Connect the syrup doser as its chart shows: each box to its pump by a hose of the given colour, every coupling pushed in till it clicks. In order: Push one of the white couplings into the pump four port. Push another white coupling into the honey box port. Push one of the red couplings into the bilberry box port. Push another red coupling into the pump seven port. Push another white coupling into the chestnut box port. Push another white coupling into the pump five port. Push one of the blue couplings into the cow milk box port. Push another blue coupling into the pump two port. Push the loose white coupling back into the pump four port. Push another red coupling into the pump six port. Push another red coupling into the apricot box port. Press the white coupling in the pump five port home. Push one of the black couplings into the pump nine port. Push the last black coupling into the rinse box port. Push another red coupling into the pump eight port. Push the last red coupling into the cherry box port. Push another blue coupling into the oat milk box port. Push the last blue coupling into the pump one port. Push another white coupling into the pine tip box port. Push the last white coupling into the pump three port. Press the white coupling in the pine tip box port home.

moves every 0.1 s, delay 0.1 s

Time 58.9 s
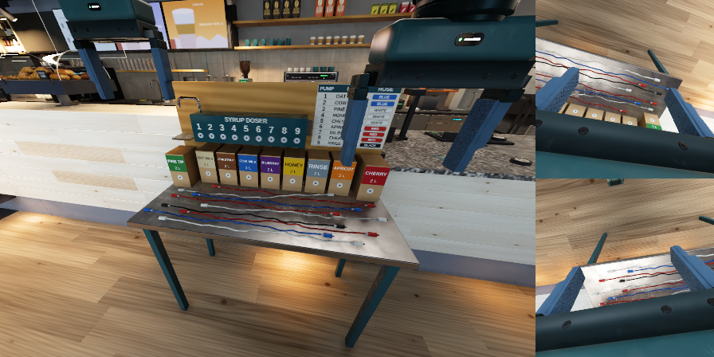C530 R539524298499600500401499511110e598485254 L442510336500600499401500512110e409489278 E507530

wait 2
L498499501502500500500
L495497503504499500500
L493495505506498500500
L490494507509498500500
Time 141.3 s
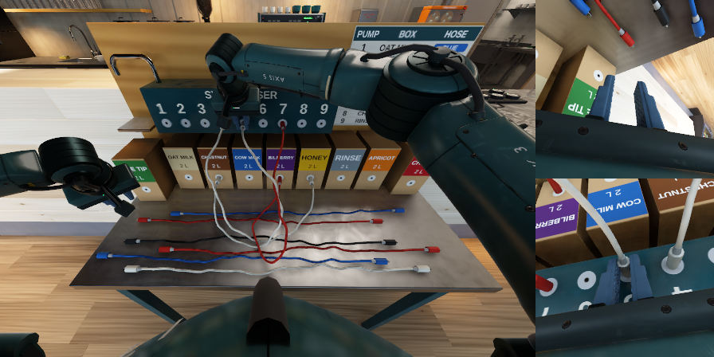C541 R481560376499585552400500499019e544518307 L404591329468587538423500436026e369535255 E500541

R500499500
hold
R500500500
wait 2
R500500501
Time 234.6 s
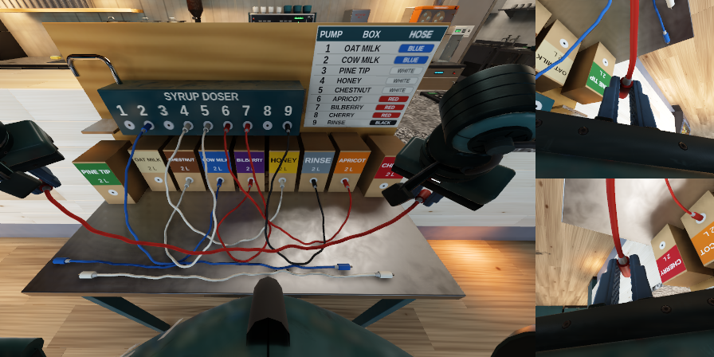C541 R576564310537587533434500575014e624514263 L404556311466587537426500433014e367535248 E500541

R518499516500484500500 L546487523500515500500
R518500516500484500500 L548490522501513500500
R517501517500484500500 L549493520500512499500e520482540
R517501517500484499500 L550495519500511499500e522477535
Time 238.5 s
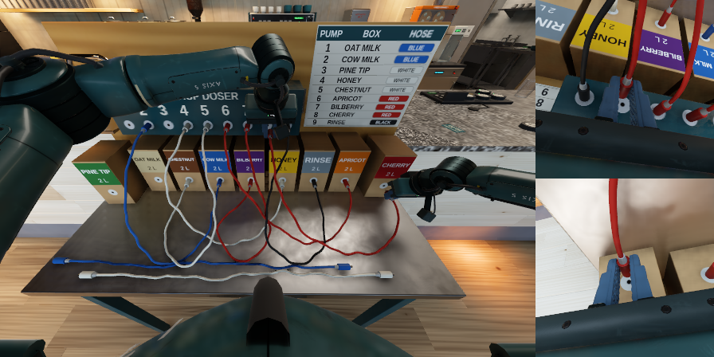C541 R603611356500586550400500500014e629537264 L501561365500586551400500500014e432521308 E500541

R501500512 L498499510501500500500
R500500511 L500500508
R500500513 L500500508
R500500517 L500501508
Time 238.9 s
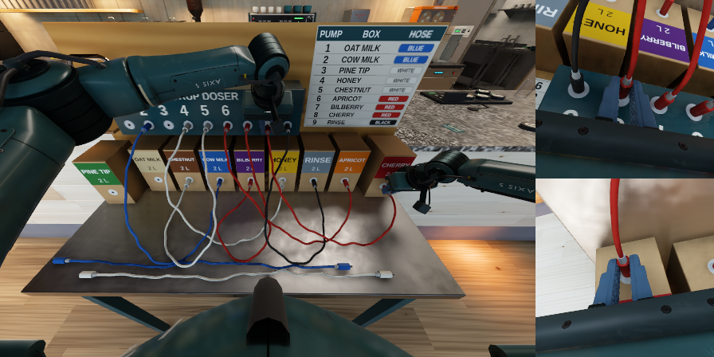C541 R603611361500587549400500500014e627537268 L500561370500585552400500500014e433521308 E500541

R501499522 L500502508
R500498523 L500500509
R499497521 L500501510
R499497517 L500501511
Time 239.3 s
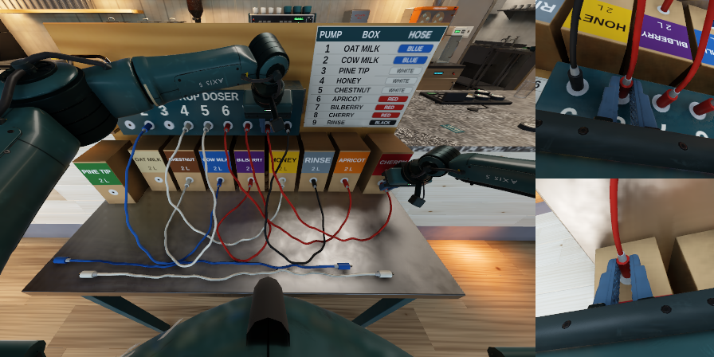C541 R603611367500587549400500500014e624537274 L500561372500586551400500500015e435522309 E500541

R499497515 L499501512
L500501512
R500497514
hold
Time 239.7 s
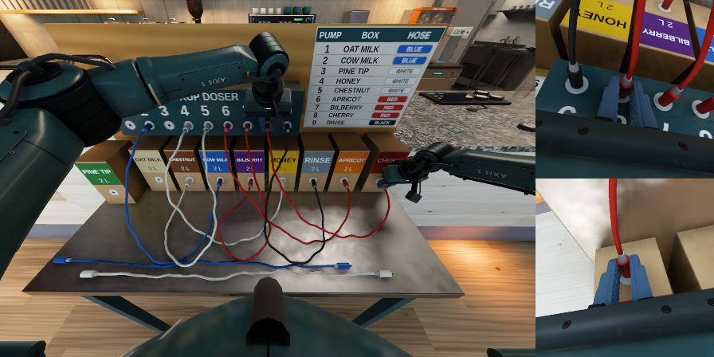C541 R603611368500588547400500500014e623537276 L500561373500586551400500500015e436522309 E500541

hold
R500496513
R500495513
R500494513
R500493513
hold
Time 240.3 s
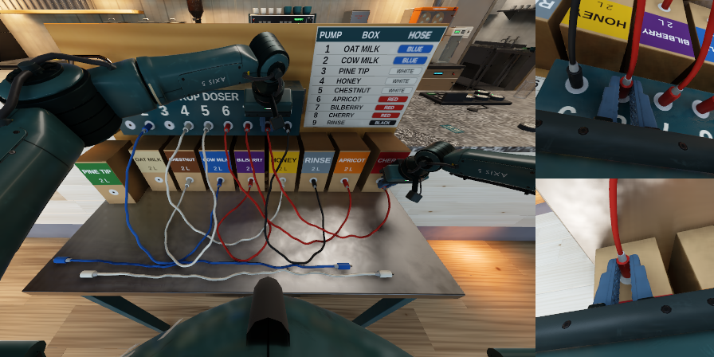C541 R603611368500588547400500500014e623537276 L500561373500586551400500500015e435522309 E500541

R499492512
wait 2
R500492513
hold
R500492514
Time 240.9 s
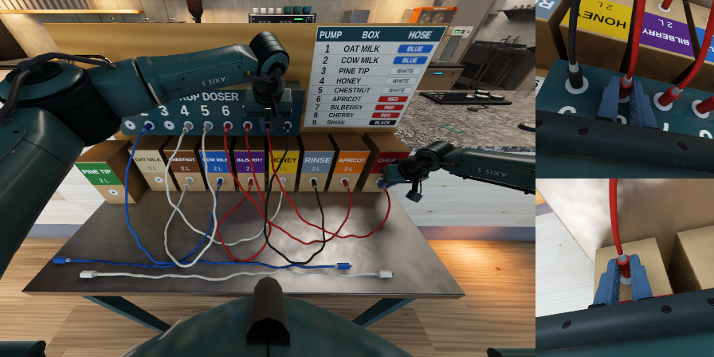C541 R603611368500589546400500500014e623537276 L500561373500586550400500500015e435522309 E500541

hold
R500494511
R500494511
hold
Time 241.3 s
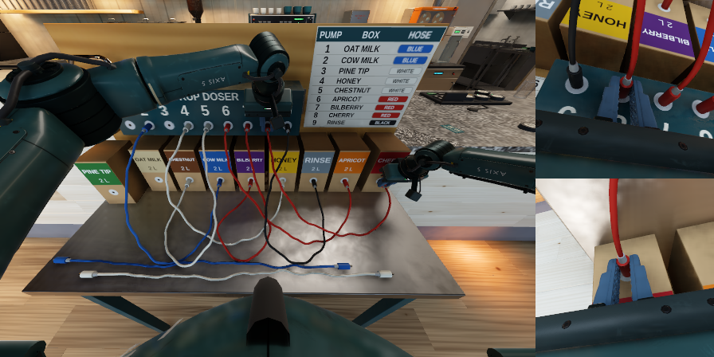C541 R603610369500588547400500500014e623537276 L500561373500586550400500500015e435522309 E500541

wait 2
R500494504 L500501503
R500495499 L500501498
R500495498
L500500498
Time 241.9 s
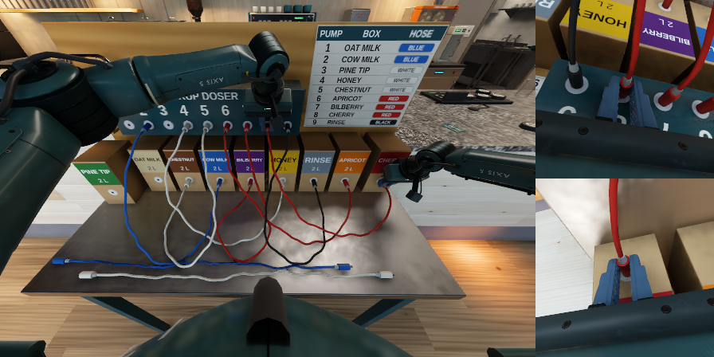C542 R603610368500587549400500500014e624537273 L500561372500585552400500500015e434521308 E500541

hold
hold
R500499499500500500500
hold
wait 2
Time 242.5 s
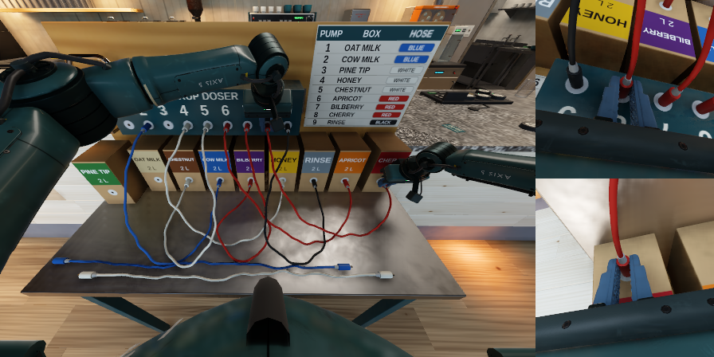C541 R603610368500587550400500500014e624537273 L500561372500585552400500500015e434522308 E500541

R500499500
hold
L500500497
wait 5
R500499500500500500512 L500500497499500500511
R500498499501500500500 L500500498
R500497498
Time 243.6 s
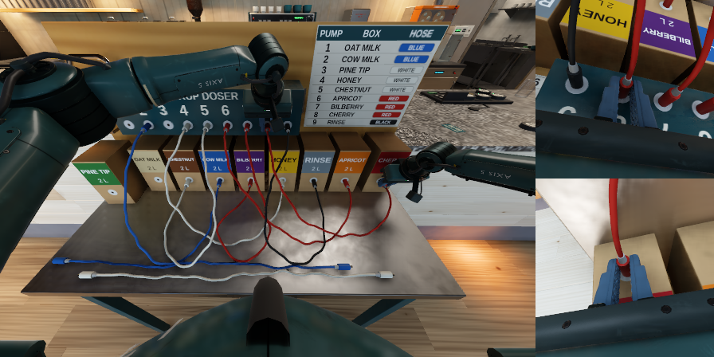C541 R603610368500587550400500500023e624537273 L500561372500585552400500500023e434522308 E500541

R500498499501500500500
L500500501
hold
L500500501
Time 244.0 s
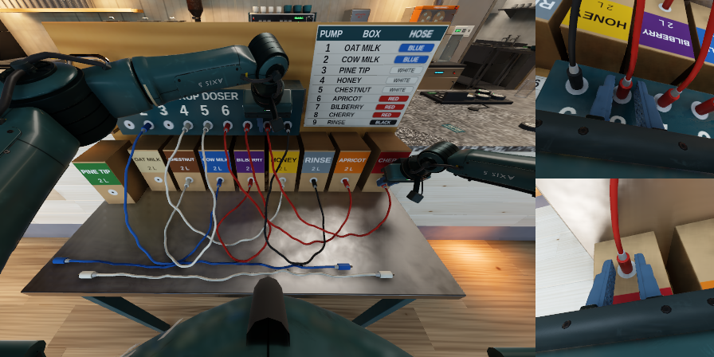C541 R603609368500586551400500500026e625537273 L500561372500586552400500500026e434522308 E500541

hold
hold
hold
R500490495 L500489494
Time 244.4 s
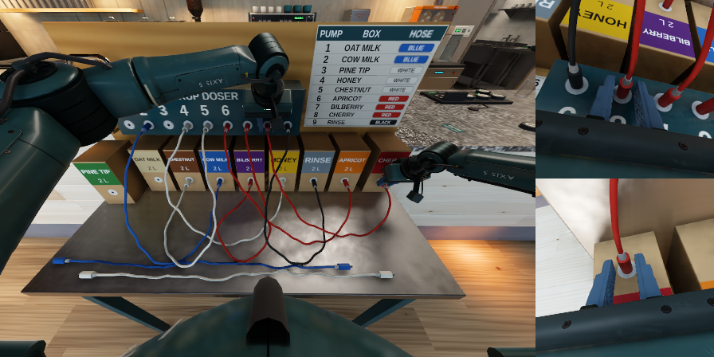C541 R603609368500586551400500500026e625537273 L500561372500586552400500500026e434522308 E500541

R501479489500501499500 L499479487500499500500
R504474478500504499500 L494479474500495500500
R505477468500507500500 L490487463500492500500
R507480459500511501500 L487493455500489500500
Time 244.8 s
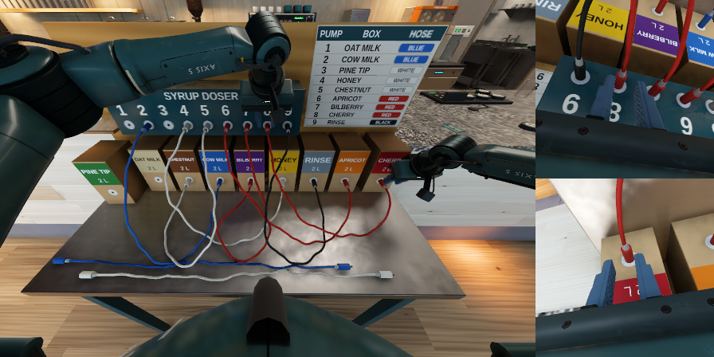C541 R604600359503586551400500505026e629535263 L498553361497585552400500493026e430516306 E500541

R510483453500514500500 L484497449499487500500
R511485451500515500500 L482501448499485500500
R512487453500517500500 L480504450499484500500
R513490460499518500500 L479508456499482500500e489485491
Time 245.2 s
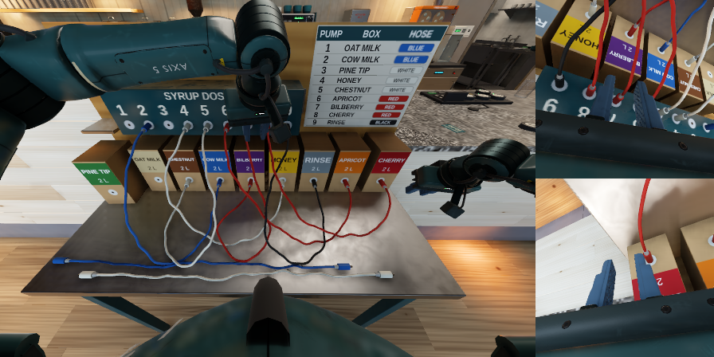C541 R609593338514586549404500527026e635540244 L490553339486586550404500472026e423513303 E500541

R512494467499518500500 L478511464499481500500e492477487
R512497475500519500500 L477514473499481500500e493480488
R513499481500519500500 L477517480499481499500e493490493
R513501484499518500500 L477518484499481499500e495491493
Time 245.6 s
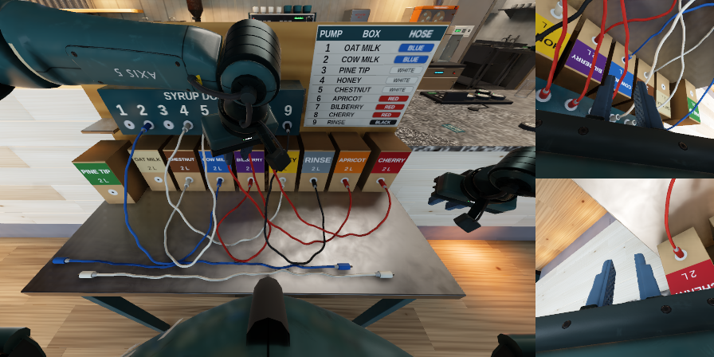C541 R615591326527586543415499553026e635542236 L480559327473586544416501446026e420505299 E500541

R512502485499518500500 L477518486499481500500e495493494
R512502485500518500500 L477517486499482500500e494499497
R512502485500518500500 L477518485499482500500
R511502485500518500500 L477519485499481500500
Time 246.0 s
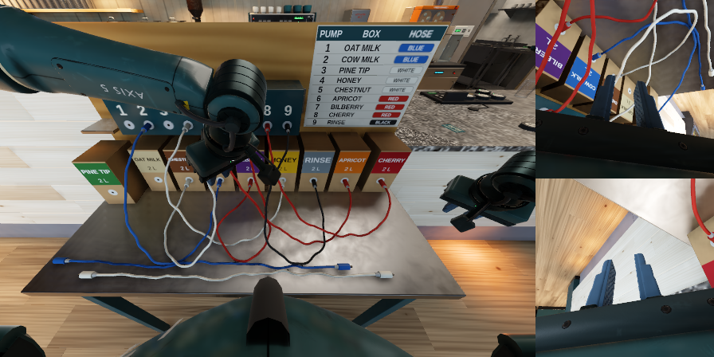C541 R620592319537587534433500574026e635543235 L470567320462586534434501425026e417504297 E500541

R511502485500518499500 L478518486500481500500
R512502485500518499500 L479518486500481500500
R512502485500518500500 L478518485499481500500
R511502484499518500500 L478518485499482500500
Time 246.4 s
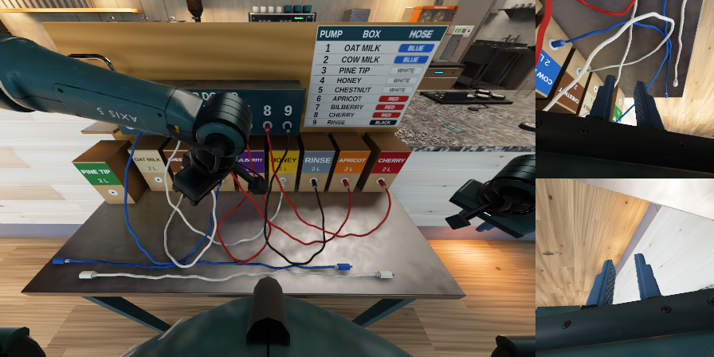C541 R625593313545586523456500590026e635543234 L460575314454586521459500409026e413508297 E500541

R511501484499518500500 L478518485500482499500
R511501485500518500500 L478518485500481499500e486507496
R511502485500518500500 L479518485499481500500
R510502485500518500500 L480517485499482500500
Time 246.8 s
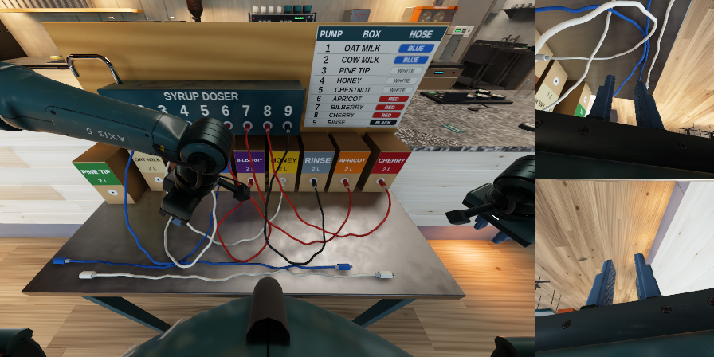C541 R630594306549587509482500598026e635543234 L450583307451587507487500401026e407512296 E500541

R509501486500516500500 L481516486500484500500
R507501489500512500500 L485512489500487500500
R505501492500509500500 L490508493500491500500
R503501496 L495504497500495500500
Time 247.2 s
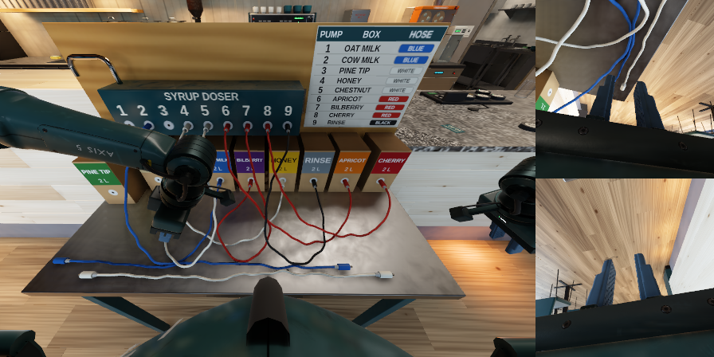C541 R633594301549587499502500600026e635543233 L444589302450587497507500400026e401516294 E500541

hold
L500500500
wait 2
B500502500
B500505500
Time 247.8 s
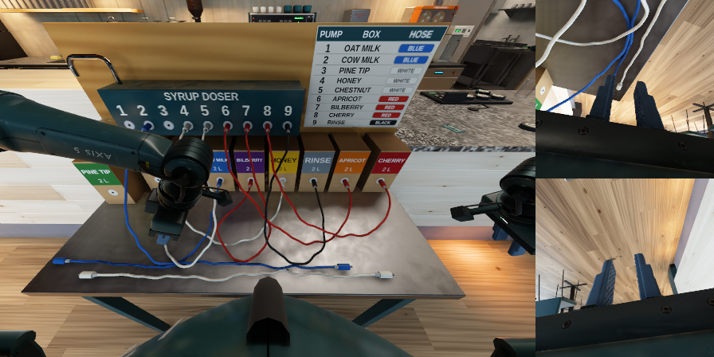C541 R633595301549587499503500600026e635543232 L443589302450587496508500400026e400516294 E500541

B500510500
B500514500
B500517500
B500520500
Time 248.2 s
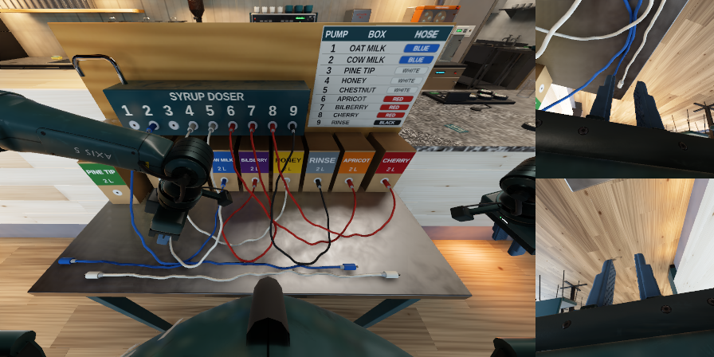C541 R633595301549587499503500600026e635543232 L443589302450587496508500400026e401516294 E500541

B500523500
B500526500
B500529500
B500532500
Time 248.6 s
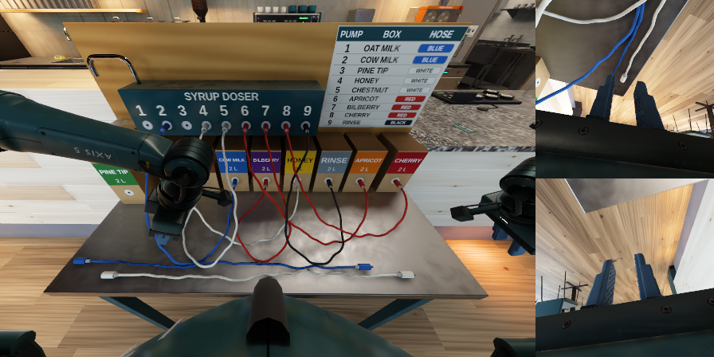C541 R633595301549587499503500600026e635543232 L443589302450587496508500400026e401516294 E500541

B500534500
B500535500
B500536500
B500537501
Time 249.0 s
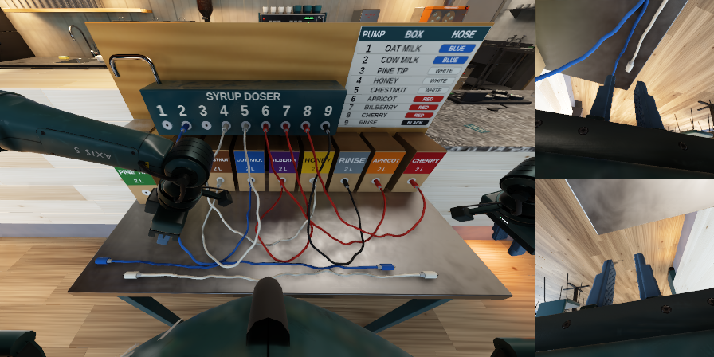C541 R633595301549587499503500600026e635543232 L443589302450587496508500400026e401516294 E500541

B500538501
B500538500
B500538500
B500537500
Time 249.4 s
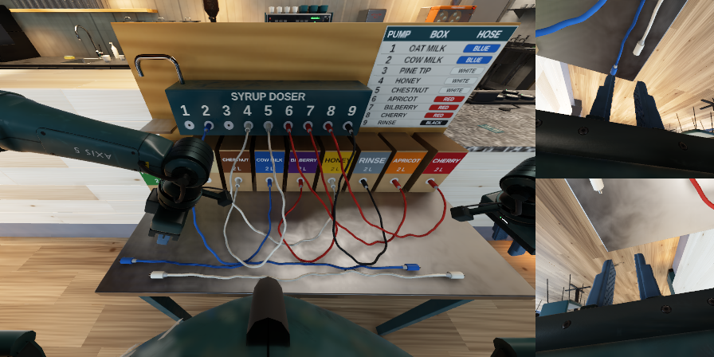C541 R633595301550587499503500600026e635543233 L443589302450587496508500400026e401516294 E500541

B500535500
B501534500
B501532500
B500530500
